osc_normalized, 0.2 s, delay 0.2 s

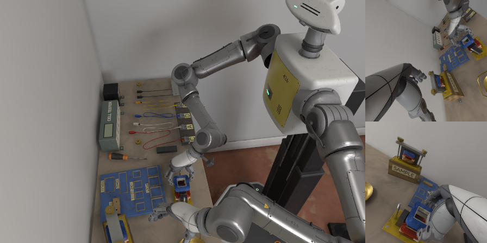R 510 128 123, 0 13 -99, 100 -1 -1, 58, tips 12 13 134, 25 87 135, 7 87 135, -12 47 60. L 579 434 341, 47 18 -87, -50 86 -9, 104, tips 9 10 133, 25 -112 135, 6 -113 135, -11 -113 131. Base. Camera 590 752 1109, -10 -70 -71, -99 14 0

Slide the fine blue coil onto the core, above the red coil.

[0.001, -0.005, -0.018, 0.000, 0.000, 0.000, 0.17, 0.000, 0.000, 0.000, 0.000, 0.000, 0.000, 0.000, 0.000, 0.000, 0.000, 0.000, 0.000, 0.000, 0.000, 0.000, 0.000, 0.000, 0.000, -1.00, 0.000, 0.000, 0.000, 0.000, 0.000, 0.000, 0.000, 0.000, 0.000, 0.000, 0.000, 0.000, 0.000, 0.000, 0.000]
